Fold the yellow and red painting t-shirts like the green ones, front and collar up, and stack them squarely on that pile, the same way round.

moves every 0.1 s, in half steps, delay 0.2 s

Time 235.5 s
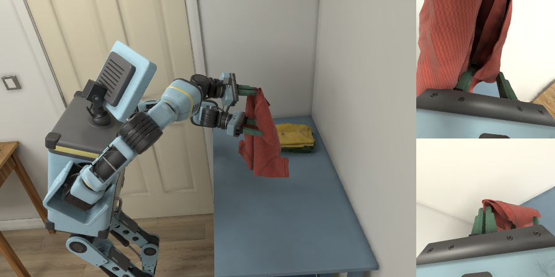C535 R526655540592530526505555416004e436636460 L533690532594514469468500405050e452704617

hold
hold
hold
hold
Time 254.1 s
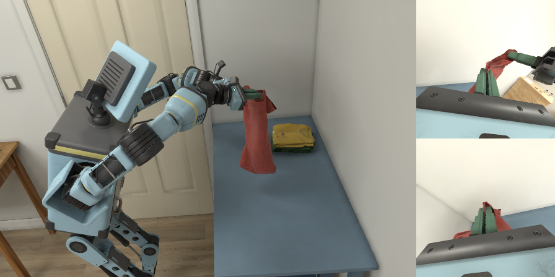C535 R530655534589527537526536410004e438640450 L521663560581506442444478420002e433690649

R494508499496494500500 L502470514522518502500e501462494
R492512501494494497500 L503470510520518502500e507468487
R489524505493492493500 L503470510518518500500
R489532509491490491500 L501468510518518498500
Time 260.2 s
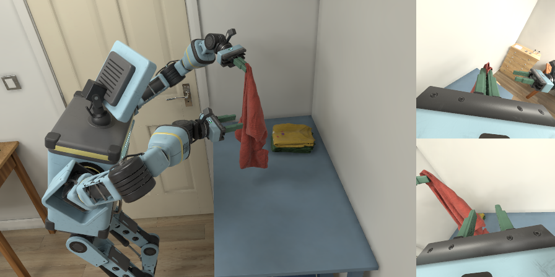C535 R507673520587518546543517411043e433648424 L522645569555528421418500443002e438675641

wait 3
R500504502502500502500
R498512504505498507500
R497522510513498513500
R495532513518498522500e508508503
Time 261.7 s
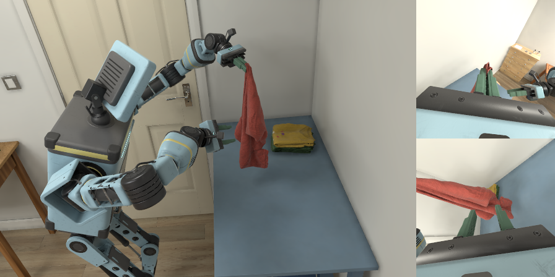C535 R499695532565541563514576436043e439656425 L522644569555528421418500443002e438675641

R448546549557508587500e520542504
R447536549558510593500e519546506
R447530547560512599500e519552506
R451510545560514601500e516550504 L500496500
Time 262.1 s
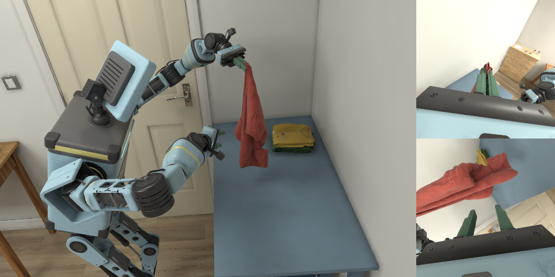C535 R488706543541545579456586473043e444665426 L522645569555528421418500443002e438675641

R457504542559514605500e514554501
R468496537559516609500e513554505
R481488530558516613500e509556507
R494484521556516613500e508558505
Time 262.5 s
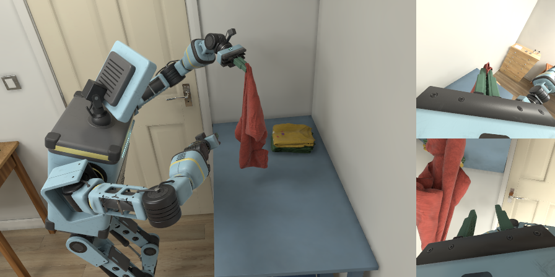C535 R477708553517526595403519513043e448680427 L522644569555528421418500443002e438675641

R507484513556516611500e506558503
R517484508562516619500e504562504
R530494497556516613500e502564504
R539494490555516604500e498554504
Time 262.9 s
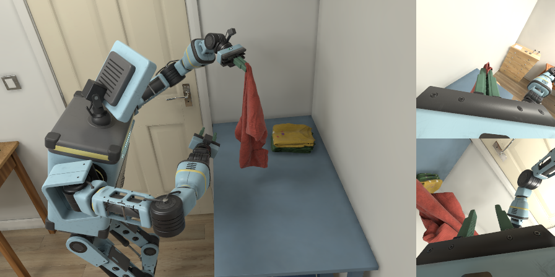C535 R477705556517501599420442515043e449689428 L522645569555528421418500443002e438675641

R546510485554516600500e496554504
R551514479552514592500e495550506
R551524473551514586500e494548503
R549532471548516580500e494546503
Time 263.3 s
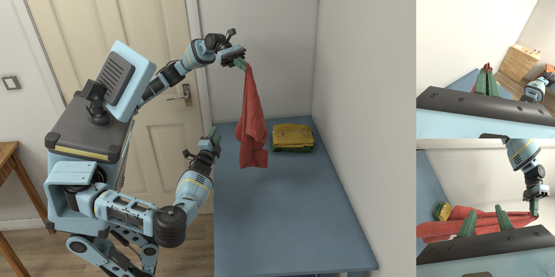C535 R488705553538480590495402481043e449705429 L522645569555528421418500443002e438675641

R545536471544516573500e491540505
R541540470541516565500e491536505
R537540472538516556500e492532503
R531546473533514550500e492530503
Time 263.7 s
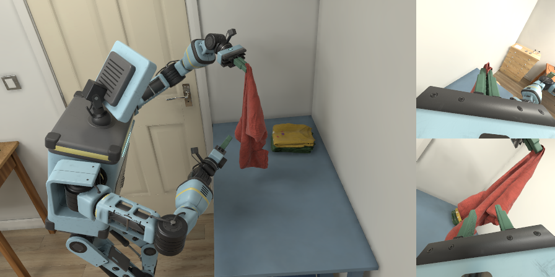C535 R498711547558479579539422451043e447712430 L522644569555528421418500443002e438675641

R525538477528512541500e494522501
R518532480523510533500e494518501
R514528485518510524500e496516502
R509518489512508517500e496510502
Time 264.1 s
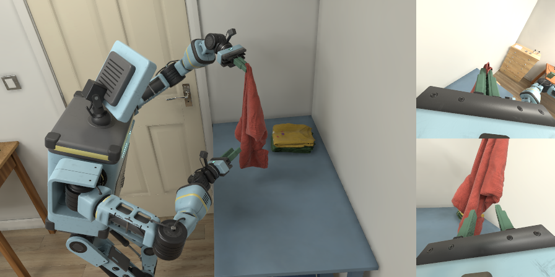C535 R504721541572485568556454431043e446718430 L522645569555528421418500443002e438675641

R505512494507504511500e498506500
hold
hold
hold
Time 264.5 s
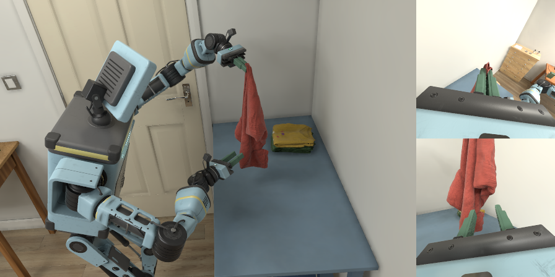C535 R506724539576488563557466425043e445721431 L522645569555528421418500443002e438675641

R500500500
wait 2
R500500500498502496500
R500500500497504492500
R502500500496506485500
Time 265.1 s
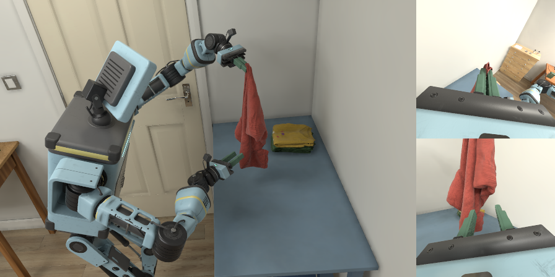C535 R506724539577488563557466425043e445721431 L522645569555528421418500443002e438675641

R504500500492508479503
R504500502490508477500
R506500503491510475503e502508516
R506500505491510475500
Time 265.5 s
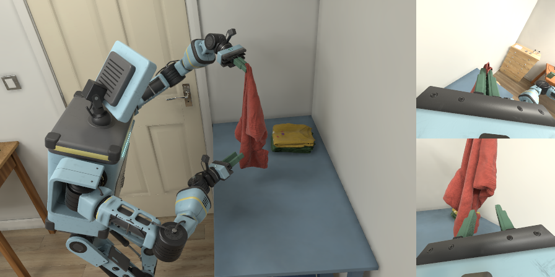C535 R507724539578480560546454424046e445724433 L522645569555528421418500443002e438675641

R506498505491510475500
R506498505491512475500
R508498505491512475500
R507498507491510475500
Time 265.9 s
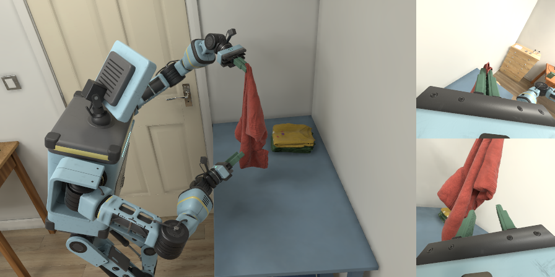C535 R508724540577470556532442425047e445725436 L522645569555528421418500443002e438675641

R507498507491510475503e506502523
R507498509491510475500e507500525
R507496507491510475500e505504525
R507496509491510475500e505506527
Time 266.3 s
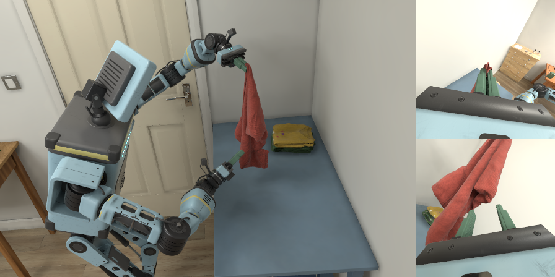C535 R510723542575459552513432427050e446727441 L522645569555528421418500443002e438675641

R509496509491512475500e505502529
R509496511491512475500
R509494511491510475500
R509496511491510475500
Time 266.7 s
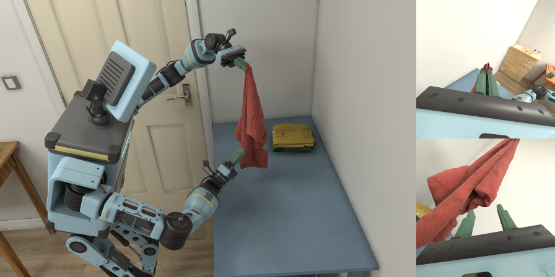C535 R511722544570448549493427432050e447728447 L522644569555528421418500443002e438675641

R509494511491510475500
R509494511491510475500
R509492511491510475503
R509492513491512475500
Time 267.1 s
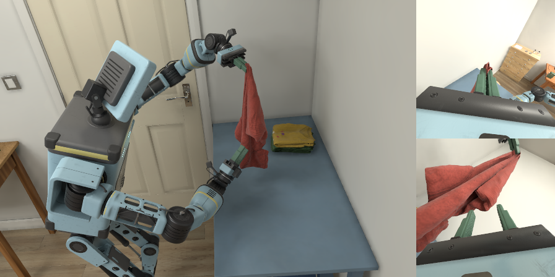C535 R513721546563438548473425439050e448728454 L522645569555528421418500443002e438675641

R509492513491512475500
R510490517488508477500
R512484519486504480500
R512476523484500480500
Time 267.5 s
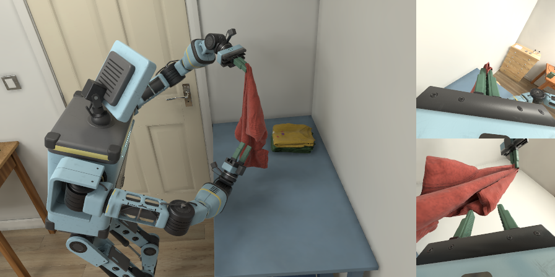C535 R515720549554431548454428447053e449728461 L522645569555528421418500443002e438675641

R511470527482500480500
R511468525487500487500
R512472519
R508478515
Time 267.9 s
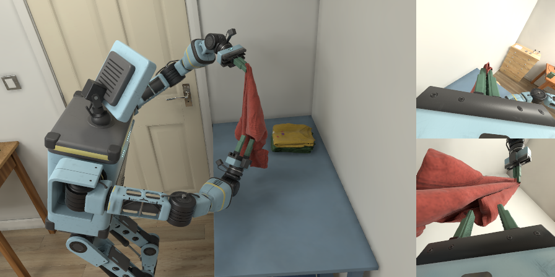C535 R518714555544429556443430456053e451723467 L522645569555528421418500443002e438675641

R507482511
R506490505
hold
hold
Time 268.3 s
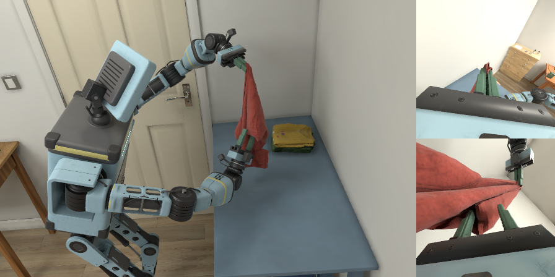C535 R520709558543430557442430457053e452720470 L522645569555528421418500443002e438675641

hold
hold
hold
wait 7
R500500502498500500495
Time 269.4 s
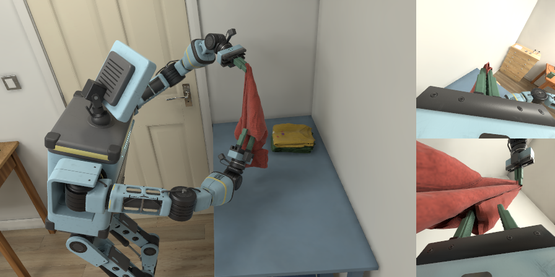C535 R520709558543430557443430457053e452720470 L522645569555528421418500443002e438675641

R500500504498500500485
R498500502
R498502502500500500488
R498502502
R498502502500500500490
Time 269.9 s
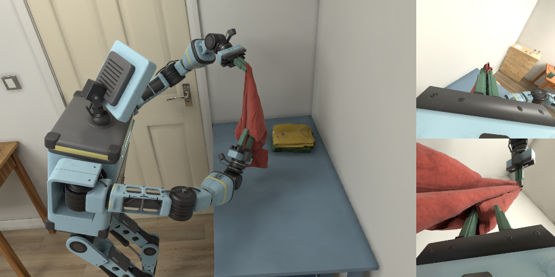C535 R520709558543430557443430458038e452720470 L522645569555528421418500443002e438675641

R496502500
R496500500500500500492
R498500498
R498500498500500500497
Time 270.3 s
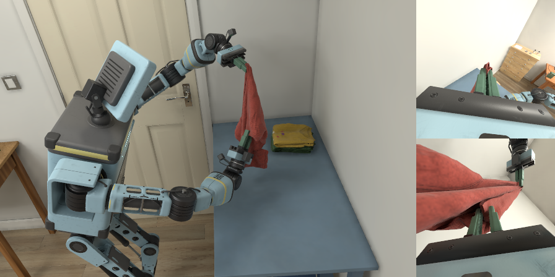C535 R519710558543430557443430458016e452720470 L522645569555528421418500443002e438675641

hold
R500500498500500500505
R500500498500500500495
hold
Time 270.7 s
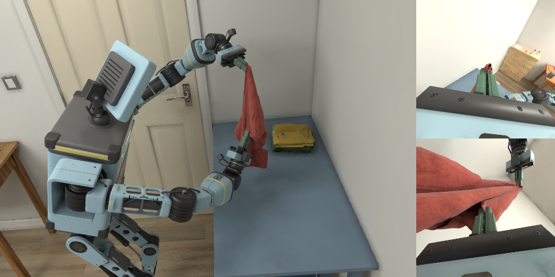C535 R519710558543430557443430458003e452720469 L522645569555528421418500443002e438675641

hold
hold
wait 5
R498498498502500504500
R498498496505500511500
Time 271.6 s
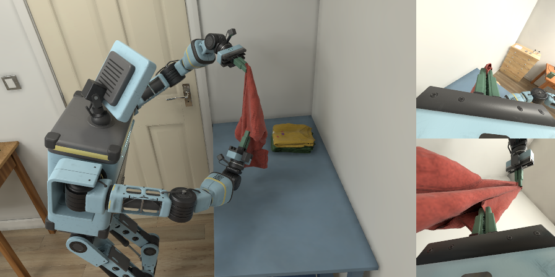C535 R519710558543430557443430458003e452720469 L522645569555528421418500443002e438675641

R499500494506498517500e502498480
R497500494508496523500
R497498492509496525500
R497498490509496527500 L498500500
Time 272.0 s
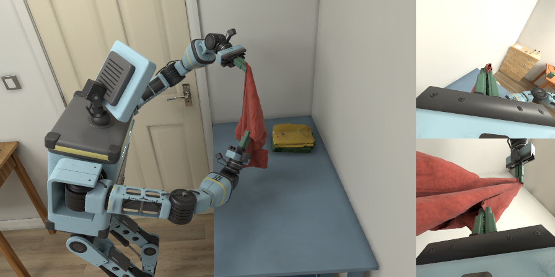C535 R518710557548432555448427455003e452720467 L522645569555528421418500443002e438675641

R499498488509496527500 L498502500502500500500
R497496488511496525500
R497498488511498525500 L498500498
R498498486511498527500e499500474 L498502498500498500500
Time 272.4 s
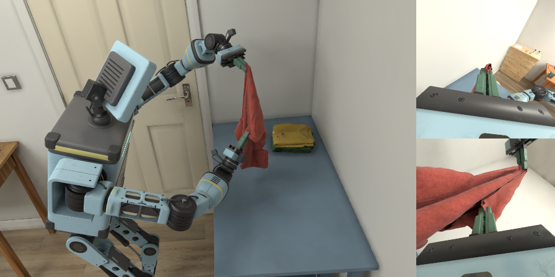C535 R518709554561440552467421448003e451722459 L522645569555529421418500443002e438675641

R498494486511496527500 L498502500
R498494486509496527500 L496502500
R496494485509496527500
R498494484511496527500 L498502500
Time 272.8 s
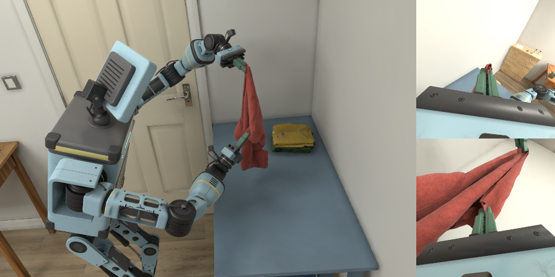C535 R518708552570448549483421441003e451722454 L522645569555529422418500442002e437675642

R498494484511496527500 L498502498
R498494484509496527500 L496502500
R496492483509496525500 L496502500
R498490484511498525500e500484480 L496502500
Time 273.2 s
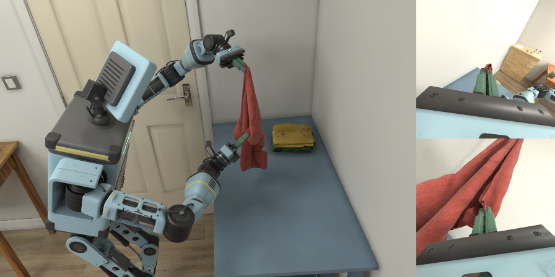C535 R517707548578460548501424435003e450722449 L521645569555529422418500442002e437676642

R498492484511500527500e502480482 L496502498500498500500
R498492482509502527500 L496502500
R498492482509504527500 L496504500
R498488482509506527500 L494502497
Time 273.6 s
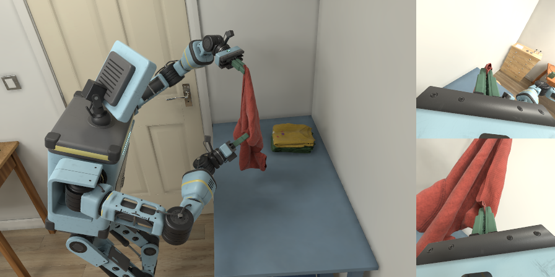C535 R516705544584473547517431430003e450719444 L520646568556529422419500442002e436676643

R498490480507508527500 L494502497500498500500
R496488479507508527500 L494504497
R496486479509508527500e505472492 L492504497
R496486477509506527500 L492504499
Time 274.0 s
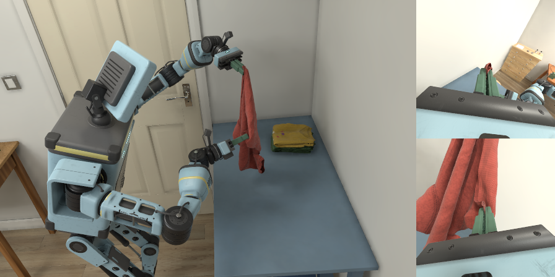C535 R516703540590489542528440425003e451715442 L519647568557529423419500441002e436676644

R497484475507506527500 L492504499500498500500
R497484475507508527500 L490506497
R497480475509508527500 L488504497
R495480473509506527500 L488504497
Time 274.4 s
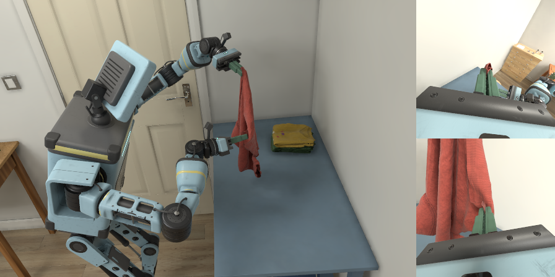C535 R515700535593505537535451420003e452710440 L518648568558529424420500440002e434677645

R495480471507506527500 L490504497498498502500
R493478467507504525500 L488506495498496504500e489498511
R490472461510498521500e492472465 L485508494493496507500e484496514
R489464455512494517500 L481508494487494509500e484504516
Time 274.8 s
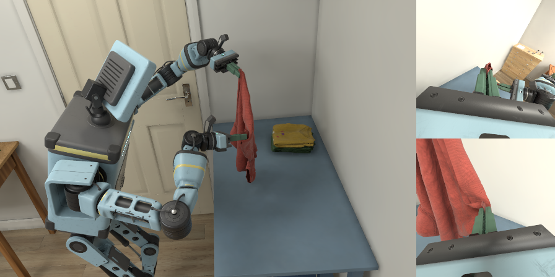C535 R513695528591524533540466415003e452703437 L515649567558529424421499439002e432677647

R487454450512492515500 L479506494485494510500e484506516
R485458448510492517500 L479514492487494513500
R486452446510492517500 L477510491487494511500
R483450448510490517500 L477512491487494511500
